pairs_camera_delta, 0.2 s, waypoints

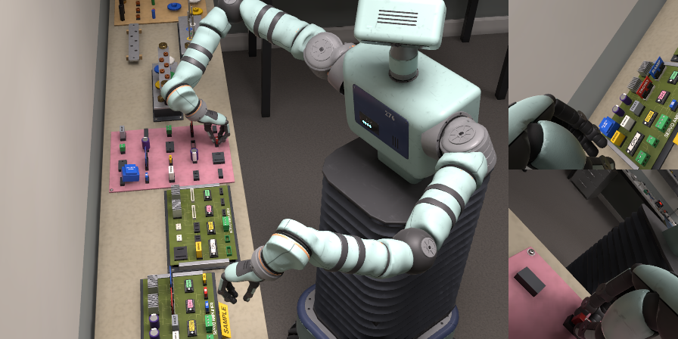R -106 -86 2085, 1 74 67, 99 -8 9, 0, tips 13 33 104, 21 45 106, 5 46 105. L -27 244 1424, 0 74 67, 99 9 -10, 10, tips 13 -28 105, 18 -51 105, 4 -51 106. Base. Camera 2160, 0 -74 -67

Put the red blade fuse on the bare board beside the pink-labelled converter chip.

R: position x=+0 y=+0 z=+0 grip=+1 thumb thumb_x=+2 thumb_y=+15 thumb_z=-6 index index_x=-3 index_y=-9 index_z=-3 middle middle_x=+0 middle_y=-8 middle_z=-4 | L: position x=+0 y=+0 z=+0 grip=-1 index index_x=+0 index_y=+0 index_z=+1 middle middle_x=+0 middle_y=+0 middle_z=+0 | base forward=+0 left=+0 turn_left=+0.0
